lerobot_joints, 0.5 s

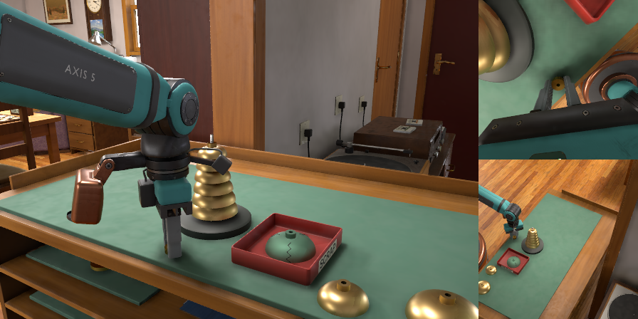R joints -4 -3 112 0 71 -134, 604 35 26, 0 0 -100, -67 -74 0, 23. Camera 137 -337 341, 85 45 -28, 47 -89 -1
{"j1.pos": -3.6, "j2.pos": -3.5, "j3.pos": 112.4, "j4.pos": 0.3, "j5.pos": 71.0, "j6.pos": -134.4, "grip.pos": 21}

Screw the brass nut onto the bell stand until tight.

{"j1.pos": -3.4, "j2.pos": -2.8, "j3.pos": 102.7, "j4.pos": 0.3, "j5.pos": 80.1, "j6.pos": -144.6, "grip.pos": 0}
